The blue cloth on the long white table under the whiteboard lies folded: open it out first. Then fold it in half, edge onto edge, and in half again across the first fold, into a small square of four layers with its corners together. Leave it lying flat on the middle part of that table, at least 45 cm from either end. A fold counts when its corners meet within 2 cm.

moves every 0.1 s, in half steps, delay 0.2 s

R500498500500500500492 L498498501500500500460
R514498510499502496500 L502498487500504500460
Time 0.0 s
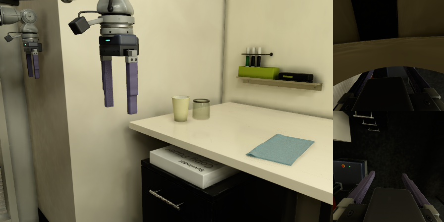C512 R478529392500600500565500424080e453467396 L358529555500600500565500424080e339467539

R536498526499504490500 L509498461500508500460
R560496544499506484500 L516498440500514500500
R576494553500506479500 L521498428500518500500
R587492560501508477500 L529498421499522498460
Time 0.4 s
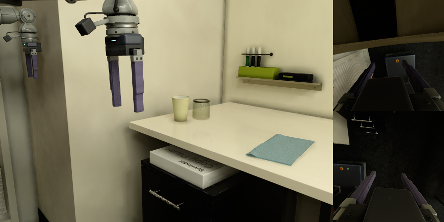C512 R485529396506600499563495422072e456467400 L360529548500600501561501420073e340467533

R590488563502510474500 L540498422499524498466
R592486565504510473500 L551498425501524496500
R592484565506512473500 L561498428502524493500
R595480566506512473500 L566498430505524488500
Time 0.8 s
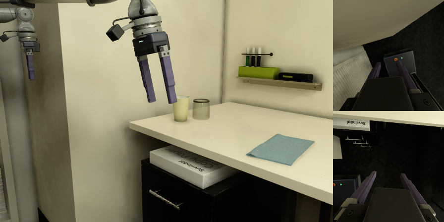C512 R505528409524597499556485418072e465467411 L368529532501600501546501411037e345467519

R595478566508512472500 L573496432506524481500
R592476565510512474500 L573492439507520475500
R590474565511510475500 L573488447508518472500
R587472560511510475500 L576484461509514468500
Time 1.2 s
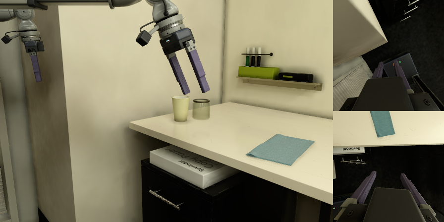C512 R523524421540592501546481413072e471467419 L381529519511599505532501405030e350467509

R579472554512510477500 L582476480507510464500
R568474547511508482500 L585470496507506464500
R563474547511508482500 L586464506509504461500
R560474544511508482500 L581460511509502461500
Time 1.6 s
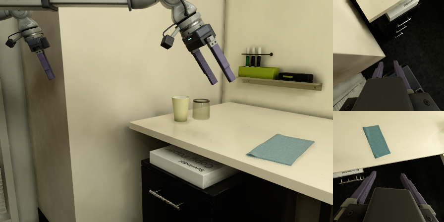C512 R543519435556583505535481408072e483467430 L401524511538592509523500403030e353467500

R563472545511506482500 L580454514509502461500
R568470547513506483500 L576448515509502461500
R574468552515508481500 L572444515509500461500
R577464555517508480500 L563440513509500461500
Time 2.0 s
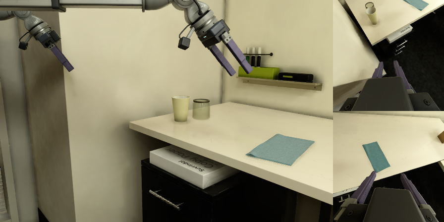C512 R555514443565576507529485406072e488467435 L416517513558580513522500402030e355467500

R579462556517508480500 L558438511509500463500
R574462552517508480500 L550440511508500466500
R563464545515506482500 L542446512505500471500
R552470538512504486500 L531454511505500475500
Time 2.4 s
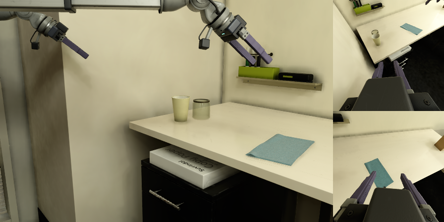C512 R574507455576564512521494402072e501467444 L431503516579559518522500402030e357467500

R544474532511504488500 L524460509504500480500
R528480522 L514472506504500486500
R509490510503500497500
hold
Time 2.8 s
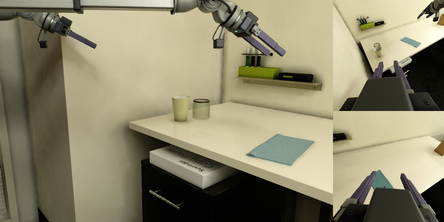C512 R583502462581557514517499402072e508467449 L437496518586546519522500402030e359467501

hold
L498498501
R498496501
hold
R496494501 L496498501
hold
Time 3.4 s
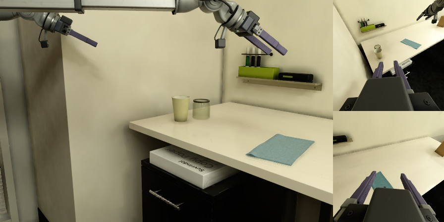C512 R583502462581556515518500402072e508467449 L437496518587546519522500402030e359467500

hold
R498496501500500500500
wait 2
R498502501 L498502501
R498510501e499514503 L498512501e500514500
R498520501e499524503 L498522501e500524500
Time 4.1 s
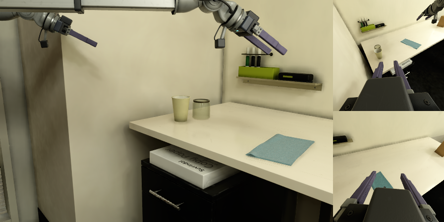C512 R583502462582556515518500402072e507467449 L437496518587546519522500402030e358467501

R498528501e499532503 L498530501e500532500
R498538501e501540502 L498538501e501540502
R498546501e501544502 L498546501e503544501
R498552501e503546503 L498554501e504546501
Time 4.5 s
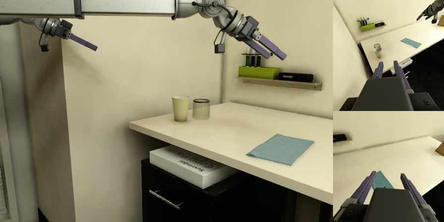C512 R583507462582556515518500402072e507473449 L437501518587546519522500402030e358473501

R498552501e503544503 L499554503e504544501
R498550501e503544501 L498552501e503544501
R498546501e501546502 L498548501e500546500
R498548501e501546502 L498550501e500546500
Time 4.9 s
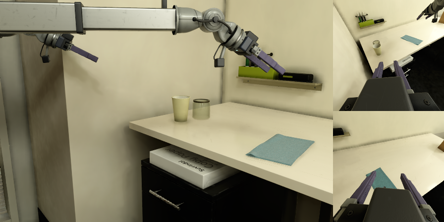C512 R583518462581557515518500402072e508483449 L437512518586547519522500402030e359483501

R498548501e501544502 L498550501e500544500
R498546501e501544502 L498548501e500544500
R498546501e499544503 L498548501e500544500
R498546501e501546502 L498548501e500546500
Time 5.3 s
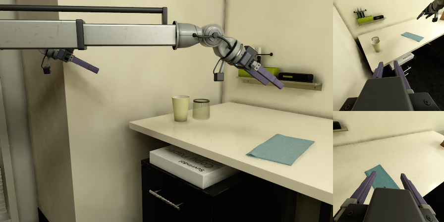C512 R583527462581557515518500402072e508491449 L437521518586547519522500402030e359491501

R498548501e501546502 L498548501e500546500
R498546501e501544502 L498548501e500544500
R498546501e501544502 L498548501e500544500
R498548501e501544502 L498550501e500544500
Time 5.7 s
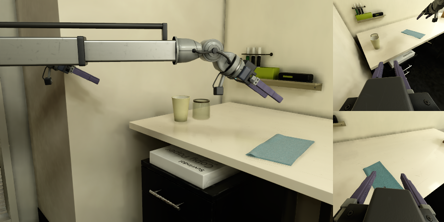C512 R583537462581557515518500402072e508501449 L437531518586547519522500402030e359501501

R498548501e501544502 L498548501e500544500
R498548501e501544502 L498548501e500544500
R498546501e501544502 L498548501e500544500
R498546501e500544500 L498548501e500544500
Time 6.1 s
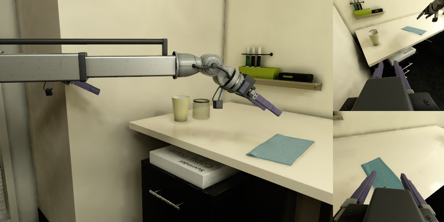C512 R583547462581557515518500402072e508511449 L437541518586547519522500402030e359511501

R498546501e501544502 L498548501e500544500
R498546501e501544502 L498548501e500544500
R498548501e501546502 L498548501e500546500
R498544501e498546501 L498544501e498546501
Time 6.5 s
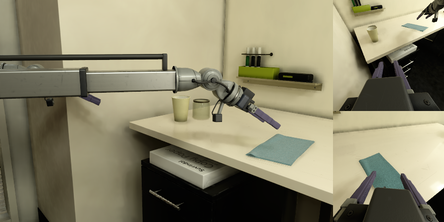C512 R583558462581557515518500402072e508523449 L437552518586547519522500402030e359523501

R498534501e496544499 L498536501e496544499
R498526501e496536499 L498528501e496536499
R498514501e498520501 L498516501e498520501
hold
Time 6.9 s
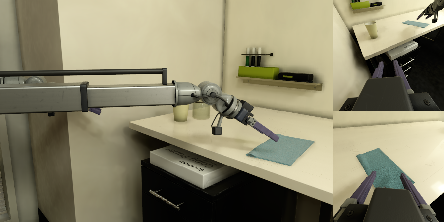C512 R583567462582556515518500402072e507533449 L437561518587546519522500402030e358533501

hold
hold
hold
R500508494500502506492
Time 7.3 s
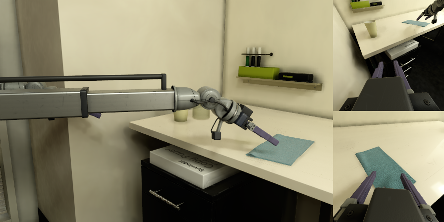C512 R583569462582556515518500402072e507533449 L437562518587546519522500402030e358533501

R502520487497502511500
R504528486495502518500
R501532489496502520500
R498528492497500518500
R494520496498500513500
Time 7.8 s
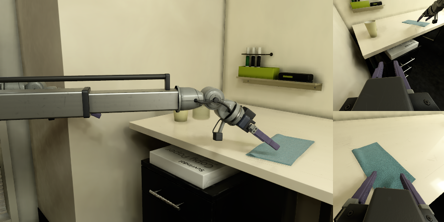C512 R584573460577562513517500401064e511533448 L437562518587546519522500402030e358533501

R496514499497500511500
R496512501499500509500
R496506501
R498506501499500503500
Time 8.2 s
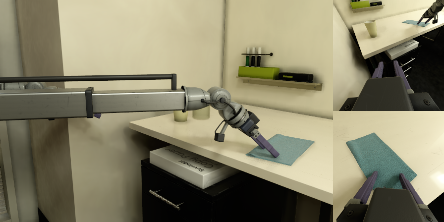C512 R583578459569571511516500401064e515533448 L437562518587546519522500402030e358533501

hold
hold
R492502507500500500500
R483498512499502498500
R473498519499504498500
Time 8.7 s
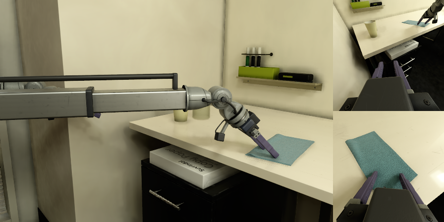C512 R583578459569571511516500401064e515533448 L437562518587546519522500402030e358533501

R468498523500504500500
R462498527500504500500
R462498525500506500500
R461498527500506500500
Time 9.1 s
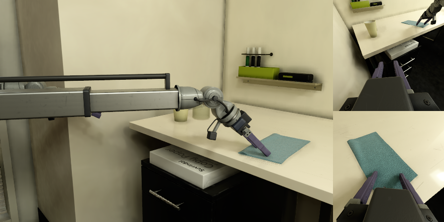C512 R577578463570571509513500401064e508533453 L437562518587546519522500402030e358533501

R461498527500504500500
R461498527500504500500
R461498527500506500500
R461498527500506500500
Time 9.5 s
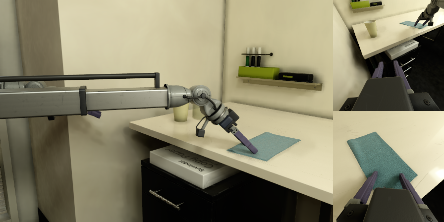C512 R570578468570571507510500401064e502533457 L437562518587546519522500402030e358533501

R460498526500506500500
R459498528500504500500
R461498527500504500500
R462498525500504500500
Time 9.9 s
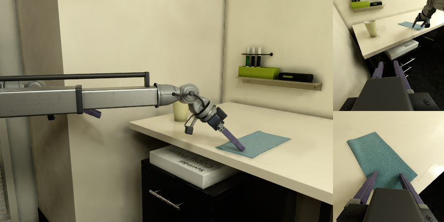C512 R560578475571571504506500400064e492533465 L437562518587546519522500402030e358533501

R464498524500506500500
R471494520501504497500
R482488514500502494500
R490480507501500489500
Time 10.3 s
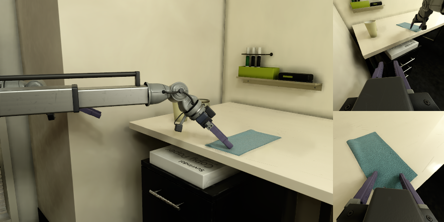C512 R553578479571570502502500400064e485533470 L437562518587546519522500402030e358533501

R495478504500500487500
R497484499
R500492500
hold
